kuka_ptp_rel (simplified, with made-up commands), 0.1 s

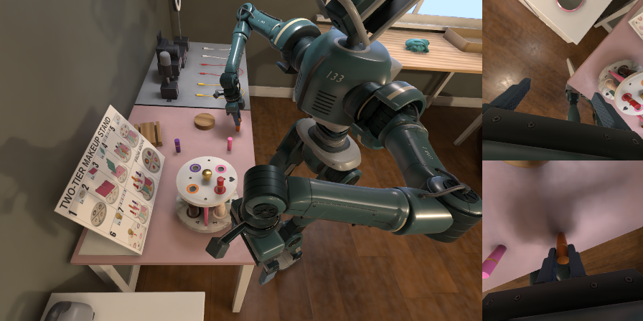R joints 66 90 -110 131 -105 59 83, 192 -321 57, -20 17 -97, -65 -76 0, 20. L joints 107 53 -99 82 -81 96 -151, 514 339 324, 0 0 -100, 0 -100 0, 110. Torso joints 443. Base. Camera 664 507 836, -35 -57 -74, -89 45 8

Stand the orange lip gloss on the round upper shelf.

R: PTP_REL {A1 0.78, A2 1.08, A3 1.15, A4 1.33, A5 1.08, A6 1.69, A7 -0.11}
R: GRIP(13.7)
L: PTP_REL {A1 0.01, A2 0.05, A3 0.01, A4 0.05, A5 0.00, A6 0.00, A7 0.00}
